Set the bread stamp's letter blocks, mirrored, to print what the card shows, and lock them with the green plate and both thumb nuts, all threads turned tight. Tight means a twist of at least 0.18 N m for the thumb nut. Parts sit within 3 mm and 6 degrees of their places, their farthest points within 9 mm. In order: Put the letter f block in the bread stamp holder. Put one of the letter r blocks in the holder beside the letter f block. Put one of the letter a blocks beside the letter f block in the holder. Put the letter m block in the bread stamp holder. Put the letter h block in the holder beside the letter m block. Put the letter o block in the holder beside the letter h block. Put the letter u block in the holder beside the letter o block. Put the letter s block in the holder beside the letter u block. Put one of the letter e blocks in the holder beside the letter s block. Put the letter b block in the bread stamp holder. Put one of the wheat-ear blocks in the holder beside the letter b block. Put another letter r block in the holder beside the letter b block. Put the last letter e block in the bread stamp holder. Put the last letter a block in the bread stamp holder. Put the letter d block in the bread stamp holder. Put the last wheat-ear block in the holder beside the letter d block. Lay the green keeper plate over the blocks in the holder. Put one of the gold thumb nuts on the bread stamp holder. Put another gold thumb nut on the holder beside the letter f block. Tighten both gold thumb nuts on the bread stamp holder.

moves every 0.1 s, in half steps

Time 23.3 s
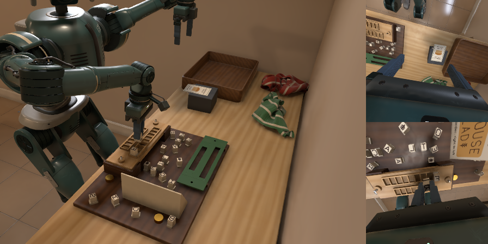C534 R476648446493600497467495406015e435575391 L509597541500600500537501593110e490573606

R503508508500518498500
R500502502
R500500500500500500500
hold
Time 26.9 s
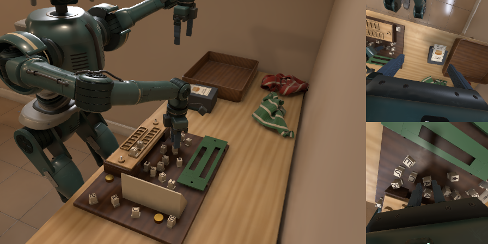C534 R506665459499600501526501403026e455589410 L509597541500600500537501593110e490572606

hold
hold
R500516500
R500532498
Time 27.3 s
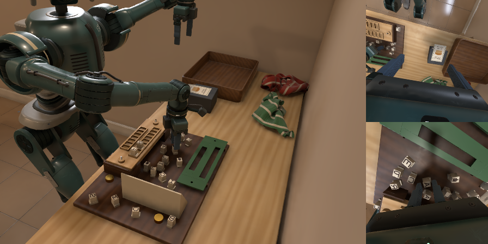C534 R506668459499600501526501403026e455590410 L509597541500600499537501593110e490572606

R498530500
R500516500
R500506500
hold
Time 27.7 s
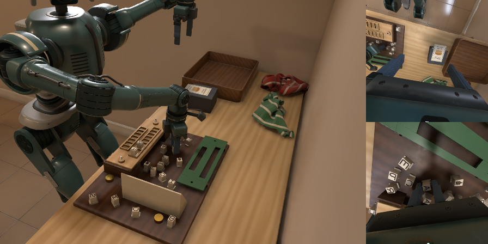C534 R506671459499600501526501403026e455592410 L509597541500600499537501593110e490572606

hold
R500500500500500500474
hold
hold
hold
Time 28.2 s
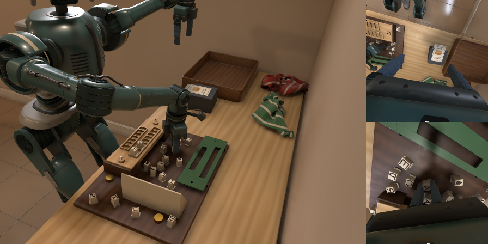C534 R506671459499600501526501403017e455592410 L509597541500600499537501593110e490572606

hold
hold
R500482500
R498462500500498500500
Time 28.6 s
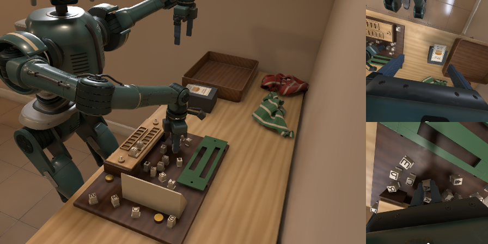C534 R506668459499600501526501403017e455592410 L509597541500600499537501593110e490573606

R489440494500490500500e488458488
R474426488500480502500e478452477
R452422475501462504500
R432428465501446506500
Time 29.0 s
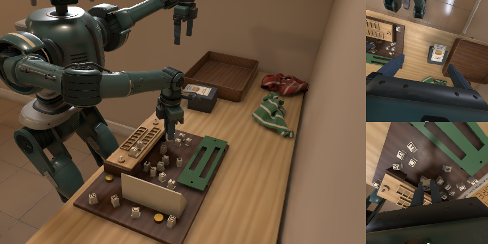C534 R499653455498600501546502411017e450583404 L509597541500600499537501593110e490573606

R421450459499438506500
R419474457499434506500
R419492457499434508500
R426502460499440506500
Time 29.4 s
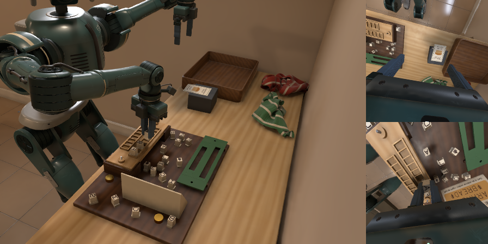C534 R481647446495600499582504443017e438579393 L509597541500600499537501593110e490573606

R445510470499456504500
R465514481499470504500
R485510492498486502500
hold
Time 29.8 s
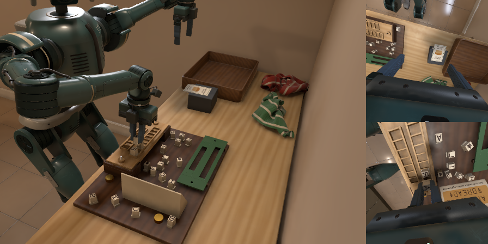C534 R475649443493600497591505459017e432581388 L509597541500600499537501593110e490573606

R498500500
hold
R500502500
R500518500
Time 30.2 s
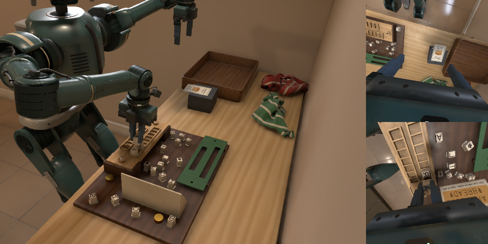C534 R475650443494600497591505459017e432581388 L509597541500600499537501593110e490573606

R500532498
R500534498500498500500
R500524500
R502514502500500500500
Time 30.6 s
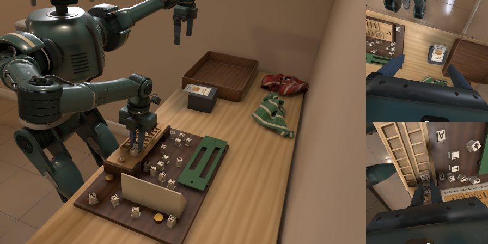C534 R475656442493600497591505460017e433584388 L509597541500600499537501593110e490573606

R505506503
R504504501502500498500
R500506500503500493500
R498508500507500491500e485498492
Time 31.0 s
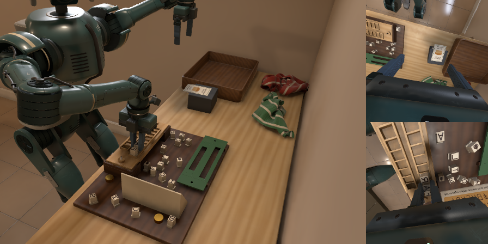C534 R475657442495600498591503460017e432585387 L509597541500600499537501593110e490573606

R498510500507500491500e480500487
hold
hold
R500500500
hold
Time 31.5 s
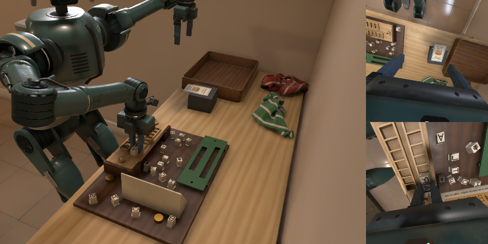C534 R475658442499600501591501460017e430585386 L509597541500600499537501593110e490573606

hold
hold
R500502498
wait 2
R500502498500500500510
R500498498500500500509
R500484498500502500500
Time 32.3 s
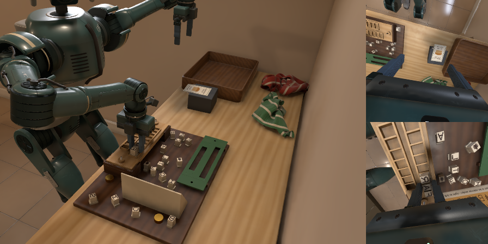C534 R475658442499600501591501459026e429585386 L509597541500600500537501593110e490573606

R500464498500510500500
R496442488500530500500
R495430479500550500500
R494440471500570500500
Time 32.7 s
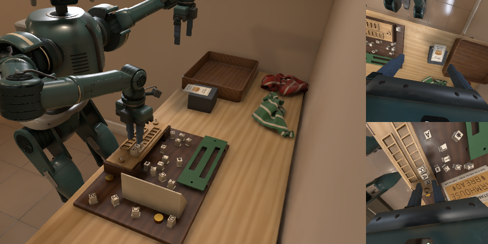C534 R474645439500600501577501436026e425580384 L509597541500600499537501593110e490573606

R491460465500584500500e466476491
R491480463500588500500
R491494463500588500500
R491500463500590502500
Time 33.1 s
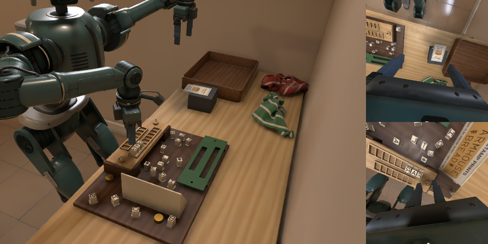C534 R472641431500600502521502402026e418577381 L509597541500600499537501593110e490573606

R493500463500588500500
R493500463498588500500e470498490
R491500463498588500500e471494492
R491500463500590500500e471500492
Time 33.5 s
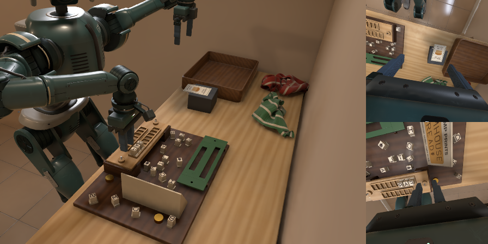C534 R470641423500600501455501411026e411577379 L509597541500600499537501593110e490573606

R493500463500590500500e471502492
R493502463500588500500e473502494
R491500463500588500500e475502496
R491500463500590500500
